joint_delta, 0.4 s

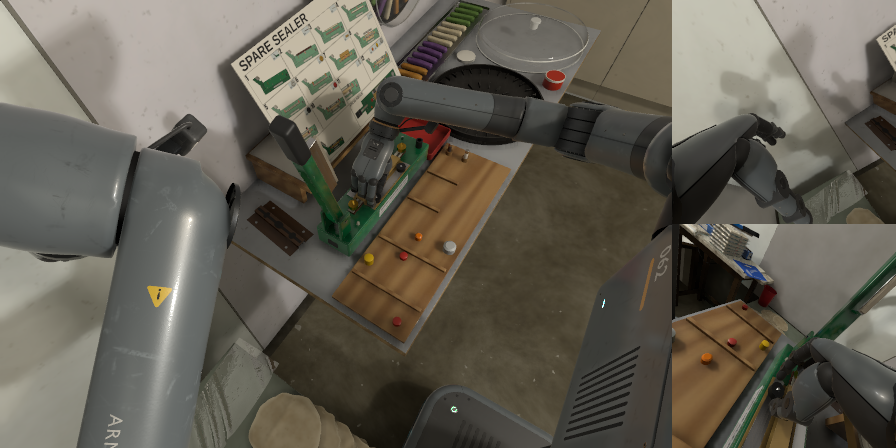R joints 22 48 -19 85 91 -83 -74, 534 -284 934, -1 6 -100, 3 100 6, 15, tips 17 25 124, 25 69 125, 6 44 75, -13 41 67. L joints 65 63 -35 118 65 -97 58, 582 167 1312, 0 0 -100, -100 0 0, 96, tips 17 13 122, 29 -106 123, 6 -107 125, -18 -107 121. Torso joints 782. Base. Camera 265 214 1660, 34 -44 -83, -85 -53 -7

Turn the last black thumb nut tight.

R500499500499500501500493t501508498i499492499m500500500r500500500 L500500500499500500499500 B500500500
